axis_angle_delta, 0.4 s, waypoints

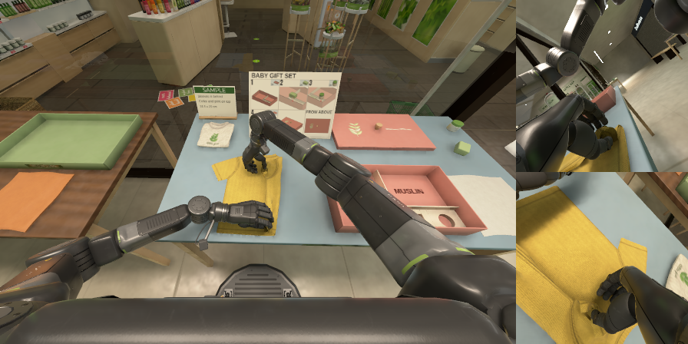R 528 -7 35, 0 -42 -91, -11 90 -42, 25, tips 15 27 124, 21 67 125, 4 67 125, -13 67 121, -27 69 109. L 282 -24 35, -1 -66 -75, 5 75 -66, 21, tips 15 -29 125, 21 -65 125, 4 -65 125, -13 -65 122, -27 -67 109. Base. Head 0 52. Camera 75 1 615, 60 0 -80, 0 -100 0

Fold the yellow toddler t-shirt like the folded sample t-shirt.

right position: -1.3 1.8 6.4; rotation: 0.72 -0.21 -0.66 21.9; gripper: 2.5; thumb: 0.0 0.0 0.0; index: 0.0 0.0 0.0; middle: 0.0 0.0 0.0; ring: 0.0 0.0 0.1; little: -0.1 0.0 0.1
left position: 0.8 7.2 6.2; rotation: 0.92 0.17 0.35 27.2; gripper: 2.1; thumb: 0.0 0.0 0.0; index: 0.0 0.0 0.0; middle: 0.0 0.0 0.0; ring: 0.0 0.0 0.0; little: 0.0 0.0 0.0
base: 0.0 0.0 0.0
